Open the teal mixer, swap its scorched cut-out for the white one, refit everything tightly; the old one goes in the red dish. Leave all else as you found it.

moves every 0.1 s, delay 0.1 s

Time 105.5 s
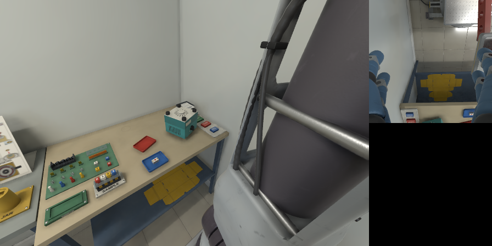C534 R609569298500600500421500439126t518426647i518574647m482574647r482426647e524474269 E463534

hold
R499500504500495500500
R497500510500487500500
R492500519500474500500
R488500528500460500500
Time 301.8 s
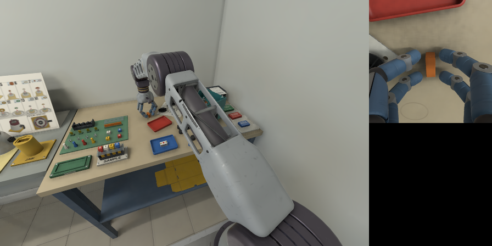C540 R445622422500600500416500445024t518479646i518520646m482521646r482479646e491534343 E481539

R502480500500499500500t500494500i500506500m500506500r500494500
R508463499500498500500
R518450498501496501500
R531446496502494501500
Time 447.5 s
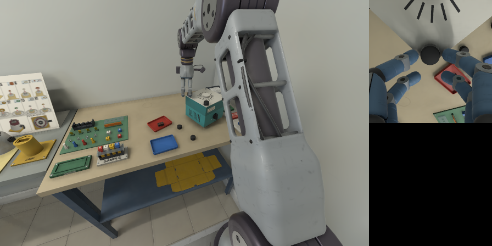C540 R504586420500600500496500400032t518476647i518524647m482524647r482477646e524500330 E481539

R500500500500501500500t500503500i500496500m500497500r500502501
R500500500500502500500t500505500i500495500m500495500r500504501
R500500500500503500500t500505500i500495500m500495500
R500500501500505500500t501500500i500495500m500495500r500506500
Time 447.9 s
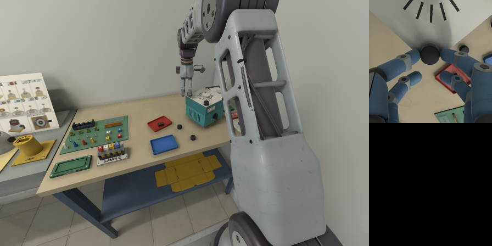C540 R504586420500600500494500400026t518479647i518521647m482521647r482479647e524500330 E481539

R501500503500516500500i500499500m500495500r500506500
R501500505500530500500t500505498i500494498m500495498r500506498
R503500507500544500500t499512496i500485494m500488495r500513494
R504500507500553500500t499518494i500476490m500481491r500520490
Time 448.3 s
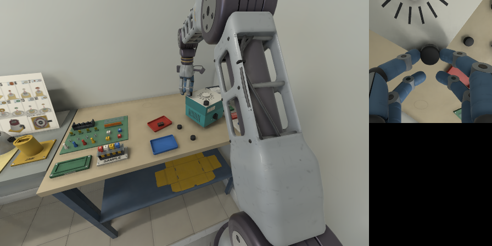C540 R505585421500600500463500407024t519480646i518520647m482514645r482486646e524501330 E481539

R506500507500558500500t500517493i500475489m500482491r500518491
R507500506500559500500t501518493i500474489m500487494
R508501504500559500500r500511495
R509501502500559500500t500517493
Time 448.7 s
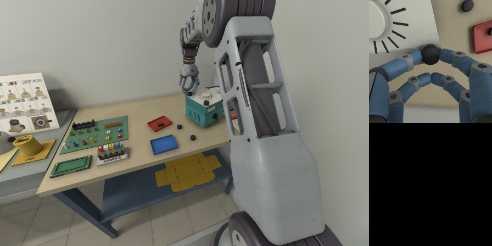C540 R507586424500600500406500467021t519482646i518519646m482506642r482495642e525503333 E481539

R509500500500559500500
R509500498500559500500
R508500496500560500500
R507500494500560500500
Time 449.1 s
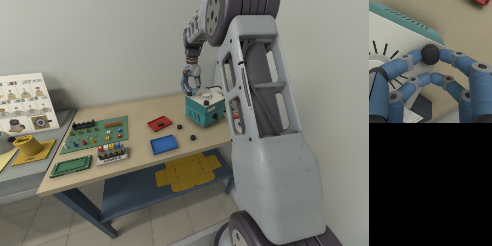C540 R511586424500600500414500551021t519482646i518519646m482506642r482495642e527502332 E481539

R506501493500559500500
R504501492500559500500
R502500491500559500500
R500501491500559500500
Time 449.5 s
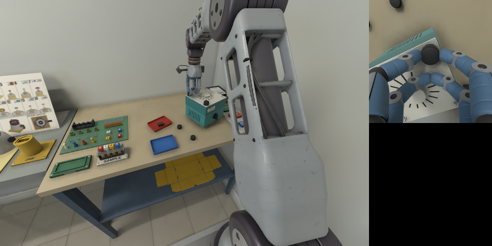C540 R513586420500600500485500599021t518482646i518519646m482506642r482495642e528500330 E481539

R498501491500559500500
R497500491500559500500
R495501492500559500500
R493501494500560500500
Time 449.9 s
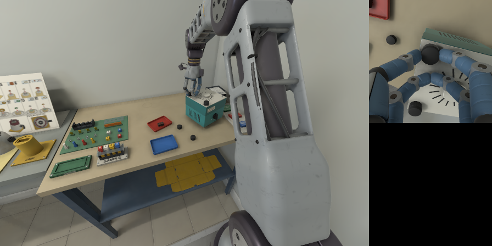C540 R512586417500600500566500575021t519482646i518519646m482506642r482495642e528497327 E481539

R492500496499560500500
R492500497499559500500
R491501499500559500500
R491501501500559500500
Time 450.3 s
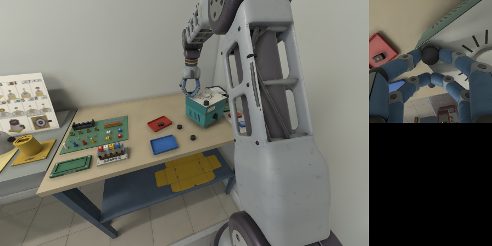C540 R509586415500600500600500497021t519481646i518518646m482506642r482495642e527496326 E481539

R492501503500559500500
R493501505499558500500
R494501505499550500500t500518493i499475489
R496501504500538500500i499475489
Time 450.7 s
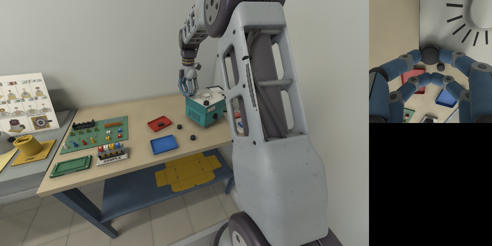C540 R505586417500600500563500423021t518481646i518518646m482506642r482495642e525497327 E481539

R498500503500522500500i499475490
Ri499475489
R500501500i499475489
Ri499475489
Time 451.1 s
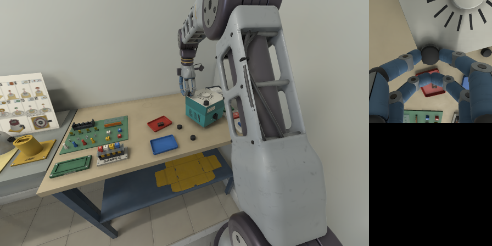C540 R505586418500600500540500408021t519481646i518518646m482506642r482495642e524499328 E481539

Rt500514495i499481493m500491496r500509496
R500501499500499500500t500505499i500493498m500497499r500503499
R500501499500496500500t500499500i500501500m500501500r500499500
R501501498500484500500
R503501496500470500500i500501500
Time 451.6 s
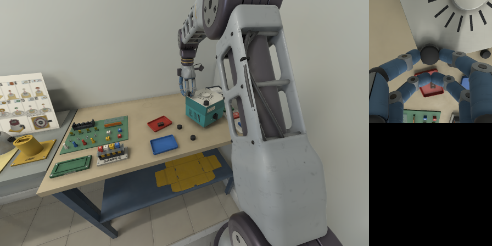C540 R505586418500600500545500411024t519480647i518520647m482507643r482493643e524498328 E481539

R505500495500456500500t500500499m500501500r500499500
R507499495500446500500t500498500i500502500m500503500r500497500
R508500495500442500500t500495500i500505500m500509502r500491502
R509500497500441500500t500495500m500512503r500487503
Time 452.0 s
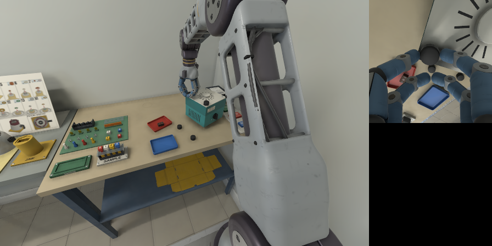C540 R507586416500600500591500459028t519478646i518522647m482509643r482491642e525497326 E481539

R509500500500440500500t500497500i500502500m500511503r500488503
R509500502500440500500t500501500m500508502r500492502
R508500504500441500500t500502500i500499500m500505501r500495501
R507500506500441500500r500497501
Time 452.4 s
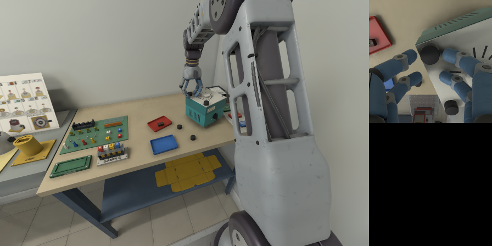C540 R511586416500600500589500545034t519475647i518525647m482521646r482478646e527496326 E481539

R506500507500440500500
R505500508500440500500
R502500509500441500500
R500500509500441500500
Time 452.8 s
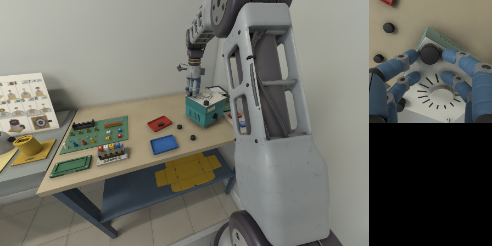C540 R513586419500600500511500599032t519476647i518524647m482523646r482476647e528498329 E481539

R498500509500440500500
R497500508500440500500
R495500507500441500500
R493500507500441500500
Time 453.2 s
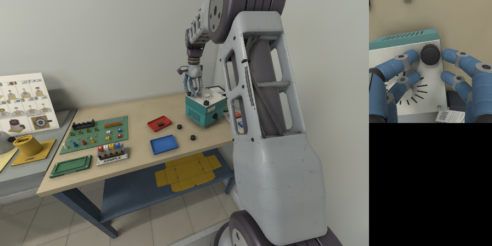C540 R512586422500600500439500579032t519476647i518524647m482523646r482476647e528501331 E481539

R492501505500440500500
R491500503500440500500
R491499500500441500500
R491500499500443500500
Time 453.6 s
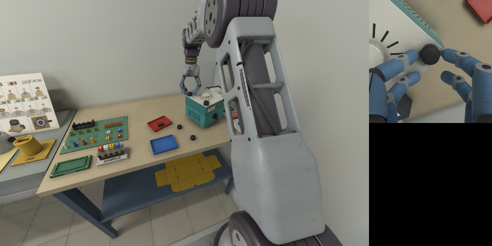C540 R509586424500600500400500502032t519476647i518524647m482523646r482476647e526503333 E481539

R493500498500451501500
R495500498500462500500
R497500498500478500500
hold
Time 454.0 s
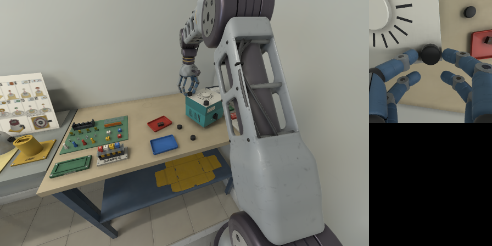C540 R506586423500600500420500440032t519476647i518524647m482523646r482476647e525503333 E481539

R500500500500499500500
hold
Rt500502500i500498500m500499500r500502500
R500500500500501500500t500505500i500495500m500496500r500505500
R500500500500502500500i500495500
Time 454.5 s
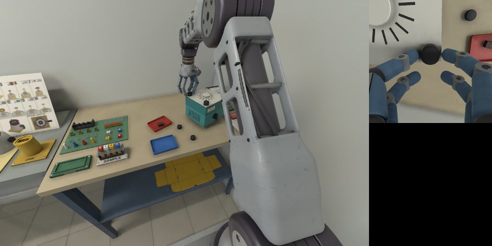C540 R506586423500600500421500439030t519477646i518523647m482523646r482477647e525503333 E481539

R501500500500502500500t500505500i500495500m500496500r500505500
R501500500500505500500t499500500i500499500m500496501r500505500
R502500501500516500500t500499500m500496501
R504500502500529500500t500501499i500498499m500498500r500501500
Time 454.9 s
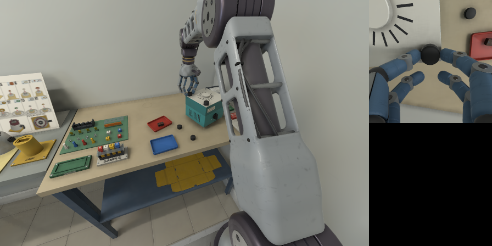C540 R506586424500600500417500445025t518479647i518521647m482518647r482483647e525503333 E481539

R506500502500541500500t500509497i500489496m500492496r500508496
R508500501500549500500t500515494i500480492m500484492r500517492
R508500500500552500500t500519493i500474489m500479490r500522490
R508500499500553500500m500485493r500515493
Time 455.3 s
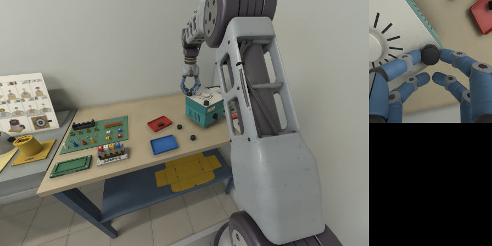C540 R509586424500600500400500505022t518481646i518519646m482507642r482494642e526503333 E481539

R508500497500553500500
R507500496500553500500
R506500495500552500500
R505501493500552500500
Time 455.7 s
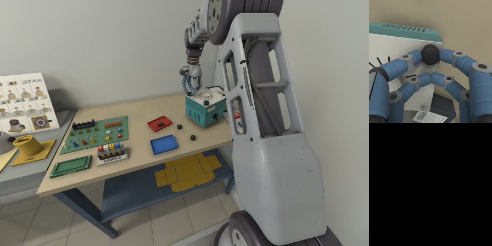C540 R512586423500600500433500574021t518482646i518519646m482506642r482495642e527501332 E481539

R504501492500553500500
R502500492500553500500
R501500492500553500500
R499501492500553500500
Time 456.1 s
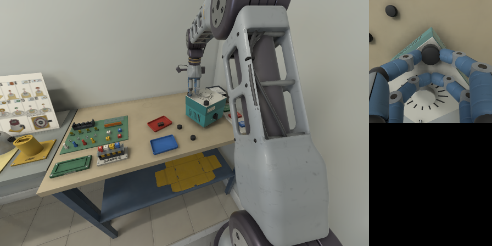C540 R513586420500600500504500600021t518482646i518519646m482506642r482495642e528499329 E481539

R497500492499552500500
R496500493499551500500
R496501494500544500500
R497501496500535500500
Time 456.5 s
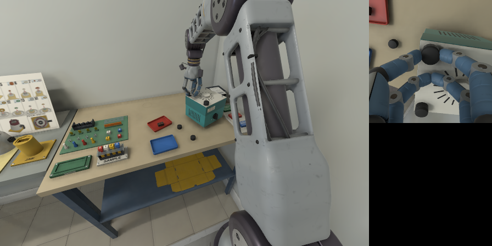C540 R512586417500600500572500570021t518482646i518519646m482506642r482495642e528497327 E481539

R497500497499531500500
R497500497499530500500
R496501497500530500500
R501500500500495500500
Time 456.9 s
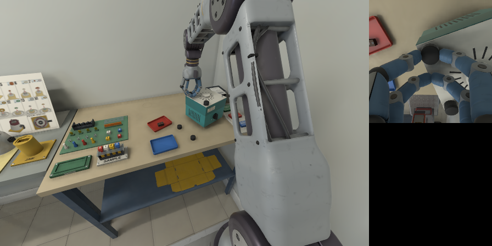C540 R510586415499600500595501530021t518482646i518519646m482506642r482495642e527496326 E481539

hold
hold
hold
hold
R499500500500507500500
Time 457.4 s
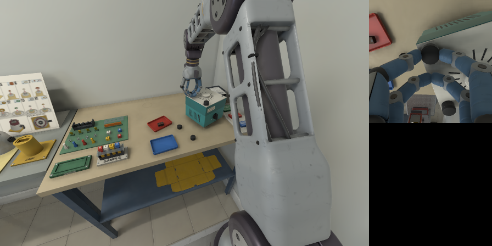C540 R511586416499600500592501539021t518482646i518519646m482506642r482495642e527496326 E481539

R498500500500512499500
R498500500500509499500
hold
R500500500
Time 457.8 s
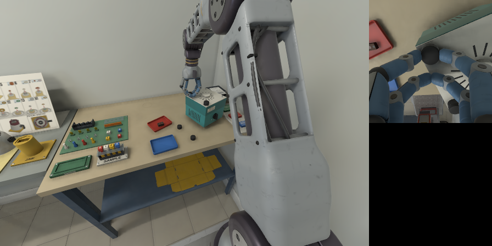C540 R510586416500600500596500529021t518482646i518519646m482506642r482495642e527496326 E481539

hold
Rt501513495i499481493m500491496r500508496
Rt500505499i500493498m500497499r500503499
Rt500499500i500501500m500501500r500499500
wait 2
Rt500500499i500501500m500501500r500499500
Rt500497500i500503500m500503500r500497500
Rt500493500i500507500m500511502r500489502
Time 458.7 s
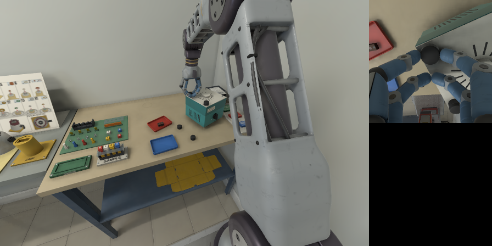C540 R510586416500600500596500528026t518479646i518521647m482509642r482493642e527496326 E481539

Rt501491500i500508500m500515503r500483503
Rt501495500i500505500m500514503r500484503
R500498500t500501500i500499500m500507502r500491502
R500491500t500499500i500501500m500507501r500493502
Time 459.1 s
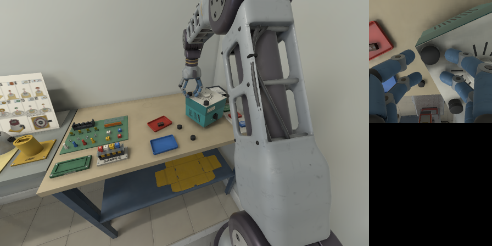C540 R510586416500600500596500528041t518471647i518528647m482523645r482477645e527496326 E481539

R500484500500499500500t500497500i500504500m500507501r500493501
R500484500500494500500t500496500i500504500
R499488498500487500500m500504500r500496500
R494494489500472500500m500502500
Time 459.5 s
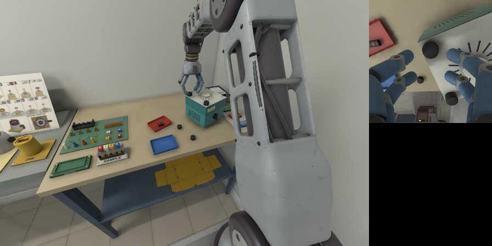C540 R510580416500600500594500534045t518469647i518531647m482530647r482470646e527495325 E481539

R488499479500458500500
R480500467500450500500
R477501460499448500500
R480502464499448500500
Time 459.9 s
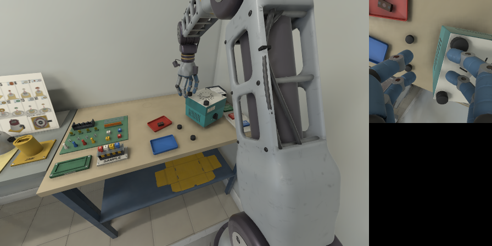C540 R504579405500600500556500583046t518469647i518531647m482531646r482469646e526490317 E481539

R486509475500449500500
R492522487500451500500
R497537495499458500500
R500549499499473500500
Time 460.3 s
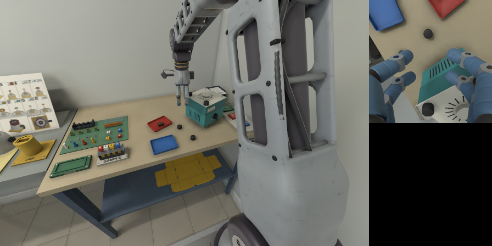C540 R498586396501600500486500599046t518469647i518531647m482531646r482469646e524486311 E481539

R500554500500487500500
R500553501
R500547500
R501534500
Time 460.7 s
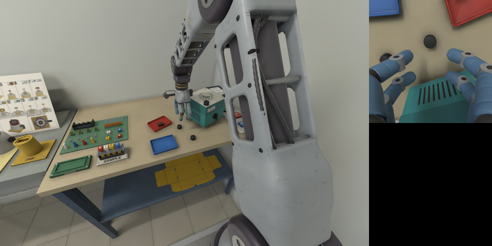C540 R498608396501600500468500595046t518469647i518531647m482531646r482469646e521492319 E481539

R500520500
R500508500
R500503500
hold
